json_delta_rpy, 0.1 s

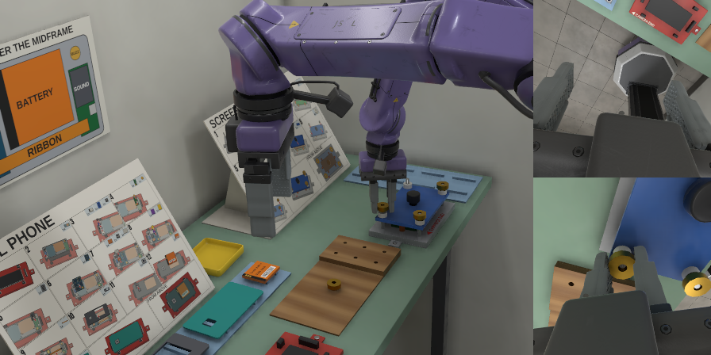R 425 -341 71, 0 0 -100, -98 -20 0, 25. L 517 277 394, 0 0 -100, 0 -100 0, 94. Base. Camera 328 1031 803, 22 -88 -43, -97 -21 -7

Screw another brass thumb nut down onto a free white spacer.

{"right": {"rotation": {"roll": 0.2, "pitch": 0.1, "yaw": -11.2}, "grip": 0.00}}
